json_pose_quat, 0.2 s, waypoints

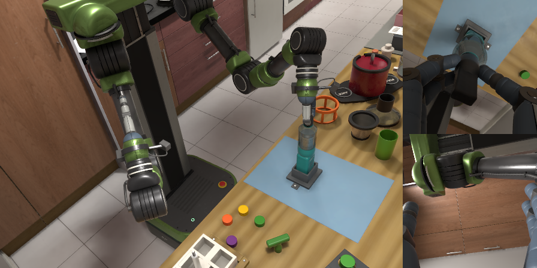R 334 -390 1187, -81 58 -2, -3 -8 -100, 126, tips 0 -75 146, 12 74 147, -12 74 147. L 662 6 1037, 5 9 -99, 35 -93 -7, 19, tips 0 17 143, 12 -19 145, -12 -18 145. Base. Camera 975 -772 1745, -53 53 -66, 79 60 -15
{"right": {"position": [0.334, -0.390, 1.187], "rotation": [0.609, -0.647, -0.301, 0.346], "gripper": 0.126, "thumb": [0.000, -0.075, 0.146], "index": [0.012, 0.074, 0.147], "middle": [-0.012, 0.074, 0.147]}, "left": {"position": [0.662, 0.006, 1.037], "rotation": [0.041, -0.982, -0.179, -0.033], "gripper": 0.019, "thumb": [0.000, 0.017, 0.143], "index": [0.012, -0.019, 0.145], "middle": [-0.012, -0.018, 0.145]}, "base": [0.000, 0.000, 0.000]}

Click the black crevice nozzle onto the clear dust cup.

{"right": {"position": [0.336, -0.390, 1.186], "rotation": [0.610, -0.646, -0.300, 0.347]}, "left": {"position": [0.662, 0.006, 1.013], "rotation": [0.043, -0.983, -0.178, -0.025], "gripper": 0.004, "thumb": [0.000, -0.011, 0.128], "index": [0.012, 0.005, 0.135], "middle": [-0.012, 0.006, 0.135]}}
